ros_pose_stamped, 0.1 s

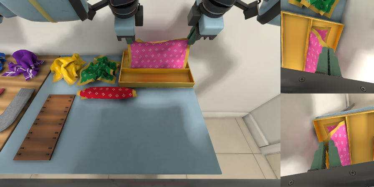R 630 -175 153, 42 1 -91, -91 0 -42, 8. L 623 37 156, 43 -1 -90, 90 1 43, 1. Base. Head 0 54. Camera 242 0 372, 58 0 -81, 0 -100 0
right_pose: {position: {x: 0.6304, y: -0.1755, z: 0.1526}, orientation: {x: -0.690, y: 0.691, z: -0.151, w: 0.156}}
right_gripper: {position: 0.0083}
left_pose: {position: {x: 0.6227, y: 0.0372, z: 0.1555}, orientation: {x: 0.687, y: 0.692, z: 0.154, w: 0.162}}
left_gripper: {position: 0.0015}
base: {forward: 0.0000, left: 0.0000, turn_left: 0.000}
head: {pan: 0.002, tilt: 0.950}

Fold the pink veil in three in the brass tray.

right_pose: {position: {x: 0.6412, y: -0.1754, z: 0.1425}, orientation: {x: -0.688, y: 0.689, z: -0.157, w: 0.162}}
right_gripper: {position: 0.0046}
left_pose: {position: {x: 0.6336, y: 0.0382, z: 0.1445}, orientation: {x: 0.686, y: 0.691, z: 0.157, w: 0.165}}
left_gripper: {position: 0.0000}
base: {forward: 0.0002, left: -0.0001, turn_left: 0.000}
